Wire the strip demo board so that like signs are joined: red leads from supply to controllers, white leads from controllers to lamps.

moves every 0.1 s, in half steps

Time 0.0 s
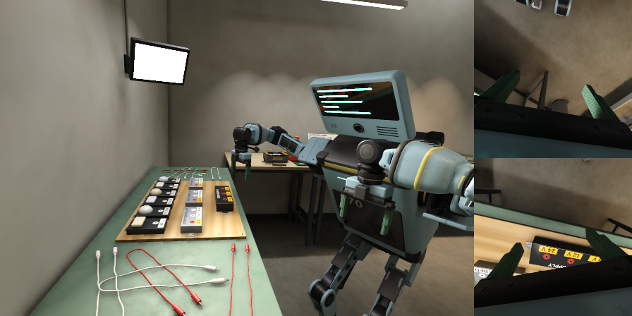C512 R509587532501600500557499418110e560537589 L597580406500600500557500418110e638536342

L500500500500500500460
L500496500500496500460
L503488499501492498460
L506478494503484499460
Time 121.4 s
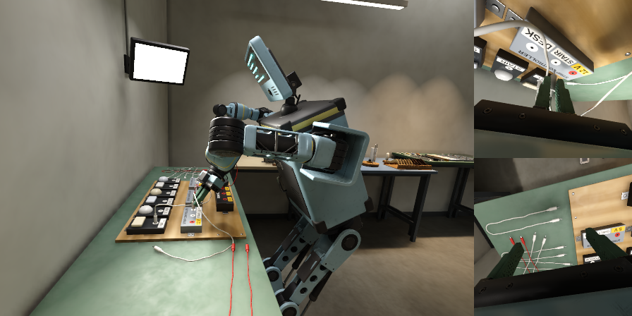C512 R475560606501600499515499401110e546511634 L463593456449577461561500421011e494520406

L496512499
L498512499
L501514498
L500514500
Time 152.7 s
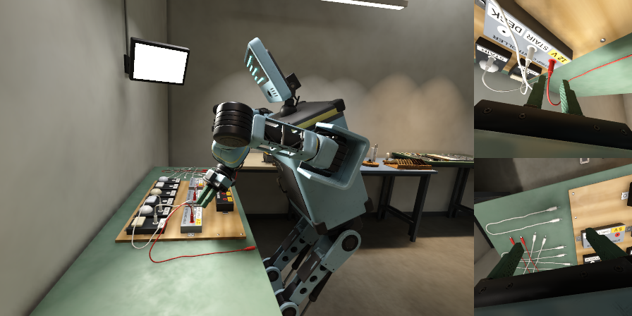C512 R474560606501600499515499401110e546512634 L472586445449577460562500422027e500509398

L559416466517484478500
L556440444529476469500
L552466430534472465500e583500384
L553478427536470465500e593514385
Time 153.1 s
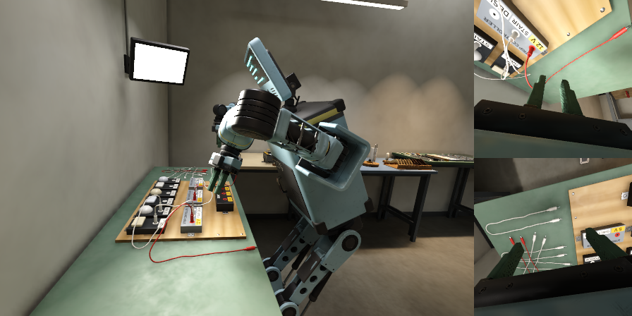C512 R475560606500600499515499401110e546512634 L484572435471591470573501432027e514504378

L552486428539470469500e605528389
L552490428541472471500
L552490428543472472500
L551494432544472474500
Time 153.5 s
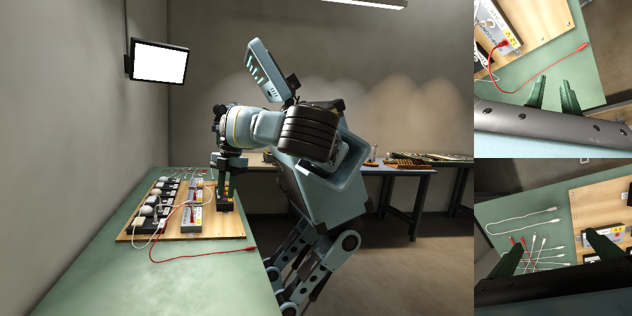C512 R475560606500600499515499401110e546512634 L496569420497600496586501449027e538512357

L548498434545470479500
L547500437544472480500
L544500441546472481500
L542502442547472484500
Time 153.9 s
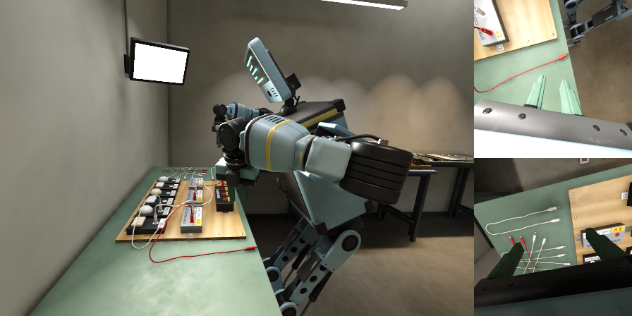C512 R475560606500600499515499401110e546512634 L506569407509595531595501469027e564525346

L538508447546472487500
L534512454547472490500
L528516465544474493500
L521522473539476496500
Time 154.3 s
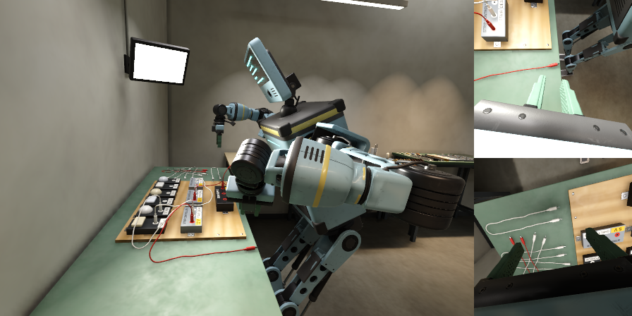C512 R475560606500600499515499401110e546512634 L513570397506580560599501488027e586534346

L514532488532482498500
L507536498523488499500e529520509
L503532503513492500500e513514504
L501524504
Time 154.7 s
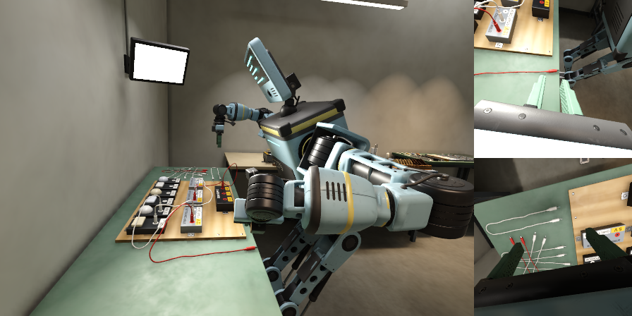C512 R475560606500600499515499401110e546512634 L516578395499565576600501501027e593538348

L501514504
hold
hold
hold
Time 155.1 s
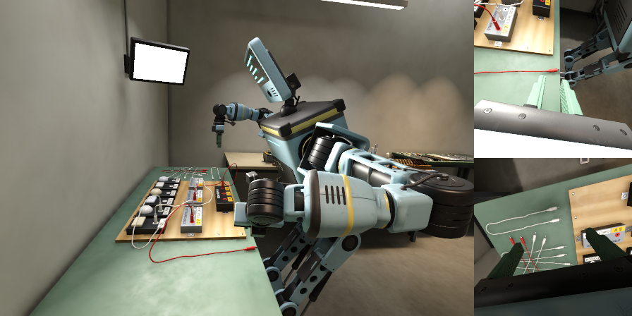C512 R475560606501600499515499401110e546512634 L516579396498565576600501501027e593538348

L500488500500506500500
L501476503500512500500
L498464506500522500500
L494458511501532498500
